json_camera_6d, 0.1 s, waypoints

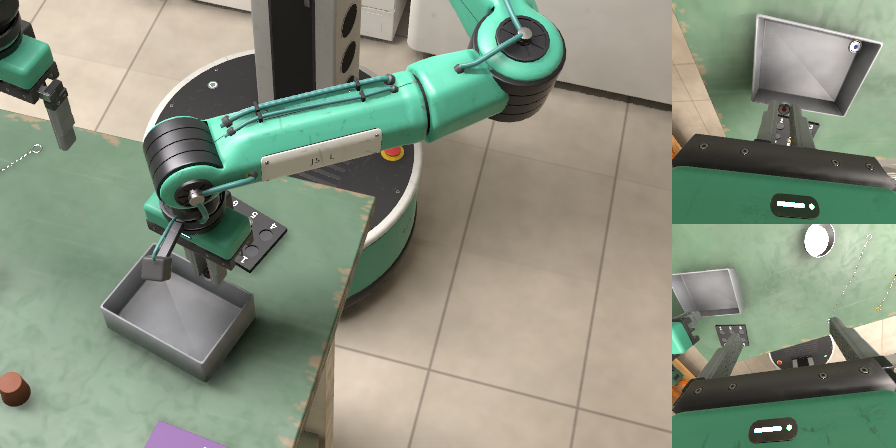R -347 -116 1145, -1 57 82, -90 -36 24, 110. L -148 52 1220, 2 55 84, -86 -41 29, 15. Camera 1128, 1 -57 -82
{"right": {"position": [-0.347, -0.116, 1.145], "rotation": [-0.430, 0.740, -0.518, -0.903, -0.358, 0.238], "gripper": 0.110}, "left": {"position": [-0.148, 0.052, 1.220], "rotation": [-0.504, 0.728, -0.465, -0.864, -0.413, 0.289], "gripper": 0.015}}

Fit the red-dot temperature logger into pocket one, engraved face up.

{"right": {"position": [-0.348, -0.115, 1.145], "rotation": [-0.430, 0.739, -0.519, -0.903, -0.358, 0.238], "gripper": 0.110}, "left": {"position": [-0.136, 0.034, 1.238], "rotation": [-0.511, 0.703, -0.495, -0.859, -0.422, 0.288], "gripper": 0.009}}
